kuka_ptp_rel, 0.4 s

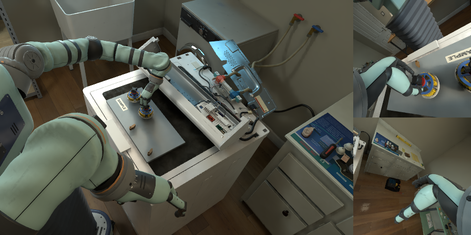R joints 119 67 -80 100 -117 100 -152, 468 -160 529, 0 0 -100, 100 0 0, 81, tips 13 -10 103, 18 89 104, 3 90 105. L joints 26 64 -27 68 144 -120 -73, 369 451 94, -1 1 -100, 37 93 1, 24, tips 13 -14 104, 13 -64 105, 5 -37 62. Torso joints 434. Base. Camera 479 -320 969, 3 63 -77, 99 9 11

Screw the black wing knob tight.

R: PTP_REL {A1 -0.10, A2 -0.07, A3 -0.03, A4 -0.20, A5 0.01, A6 -0.09, A7 -0.10}
L: PTP_REL {A1 -19.41, A2 5.89, A3 11.99, A4 16.67, A5 -14.97, A6 40.07, A7 21.29}
